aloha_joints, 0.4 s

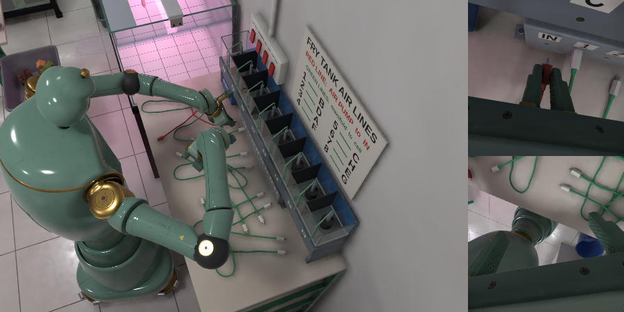R joints 115 69 -88 127 152 -109 81, 356 -243 255, -8 25 -96, 24 -93 -26, 110. L joints 73 4 -74 67 63 -81 69, 633 -33 54, 50 -16 -85, -29 -96 1, 12. Torso joints 317. Base. Camera 46 -800 1351, 33 41 -85, 80 -60 2
[1.281, 0.067, -1.298, 1.167, 1.105, -1.419, 1.211, 0.11, 1.999, 1.204, -1.538, 2.209, 2.648, -1.905, 1.408, 1.00, 0.317, 0.000, 0.000, 0.000]

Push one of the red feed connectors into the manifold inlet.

[1.273, 0.056, -1.302, 1.136, 1.088, -1.390, 1.187, 0.00, 1.998, 1.204, -1.538, 2.209, 2.648, -1.905, 1.408, 1.00, 0.317, 0.000, 0.000, 0.000]
